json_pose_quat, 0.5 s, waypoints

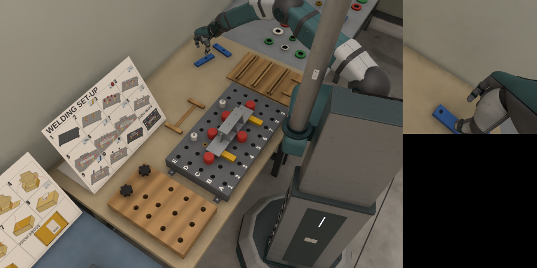R 470 610 904, 1 2 -100, 57 82 2, 25, tips 15 19 125, 15 75 125, 6 44 74. Base. Camera -816 265 2050, 58 16 -80, 26 -96 0
{"arm": {"position": [0.470, 0.610, 0.904], "rotation": [0.004, 0.301, 0.954, 0.011], "gripper": 0.025, "thumb": [0.015, 0.019, 0.125], "index": [0.015, 0.075, 0.125], "middle": [0.006, 0.044, 0.074]}, "base": [0.000, 0.000, 0.000]}

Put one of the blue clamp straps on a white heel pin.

{"arm": {"position": [0.469, 0.611, 0.849], "rotation": [0.005, 0.299, 0.954, 0.012], "index": [0.015, 0.074, 0.125]}}
